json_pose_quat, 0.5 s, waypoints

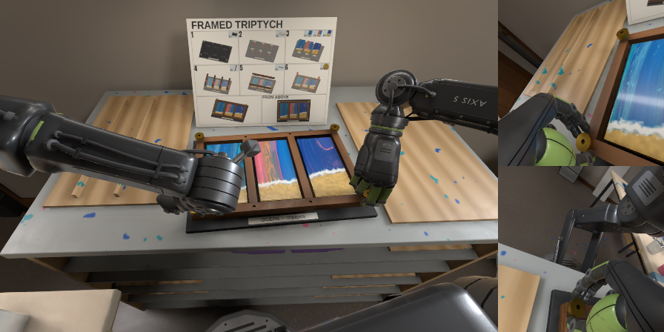R 303 -360 53, -1 0 -100, -84 54 0, 24, tips 15 27 124, 24 66 125, 6 66 125, -10 40 66, -21 39 59. L 373 22 54, 1 0 -100, -80 -60 -1, 23, tips 15 -28 124, 24 -66 126, 6 -66 125, -10 -40 66, -21 -39 60. Base. Head -16 50. Camera 97 -24 495, 62 -17 -77, -27 -96 0
{"right": {"position": [0.303, -0.360, 0.053], "rotation": [0.004, 0.481, -0.877, 0.000], "gripper": 0.024, "thumb": [0.015, 0.027, 0.124], "index": [0.024, 0.066, 0.125], "middle": [0.006, 0.066, 0.125], "ring": [-0.010, 0.040, 0.066], "little": [-0.021, 0.039, 0.059]}, "left": {"position": [0.373, 0.022, 0.054], "rotation": [0.002, -0.894, 0.447, -0.007], "gripper": 0.023, "thumb": [0.015, -0.028, 0.124], "index": [0.024, -0.066, 0.126], "middle": [0.006, -0.066, 0.125], "ring": [-0.010, -0.040, 0.066], "little": [-0.021, -0.039, 0.060]}, "base": [0.000, 0.000, 0.000], "head": [-0.272, 0.871]}

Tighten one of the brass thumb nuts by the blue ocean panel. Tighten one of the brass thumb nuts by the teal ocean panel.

{"right": {"position": [0.303, -0.361, 0.053], "rotation": [0.005, 0.137, -0.991, 0.003], "gripper": 0.004, "thumb": [0.017, 0.038, 0.122], "index": [0.023, 0.060, 0.124], "middle": [0.006, 0.059, 0.123], "ring": [-0.010, 0.040, 0.063], "little": [-0.021, 0.039, 0.057]}, "left": {"position": [0.371, 0.022, 0.053], "rotation": [0.004, -0.677, 0.736, -0.003], "gripper": 0.003, "thumb": [0.016, -0.039, 0.122], "index": [0.023, -0.060, 0.124], "middle": [0.006, -0.059, 0.123], "ring": [-0.010, -0.040, 0.063], "little": [-0.020, -0.039, 0.057]}, "head": [-0.270, 0.871]}
